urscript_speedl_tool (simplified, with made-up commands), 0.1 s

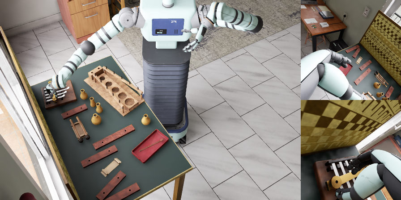R -612 1431 1188, -1 100 -1, -81 0 59, 43, tips 13 12 104, 18 67 105, 3 68 105. L 151 951 1125, -86 49 16, -6 -41 91, 81, tips 13 10 103, 18 -89 104, 3 -89 105. Base. Camera 1535, -1 78 62, 100 1 0

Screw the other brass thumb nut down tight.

right: speedl(in_tool([-0.050, -0.017, -0.091, -0.15, 0.25, -0.75]), a=5)
right: rq_move(113)
right: set_thumb([0.000, 0.000, 0.000])
right: set_index([0.000, 0.000, 0.000])
right: set_middle([0.000, 0.000, 0.000])
left: speedl(in_tool([0.000, 0.000, 0.000, 0.00, 0.00, 0.00]), a=5)
left: rq_move(0)
left: set_thumb([0.000, 0.000, 0.000])
left: set_index([0.000, 0.000, 0.000])
left: set_middle([0.000, 0.000, 0.000])
set_base([0.000, 0.000, 0.00])
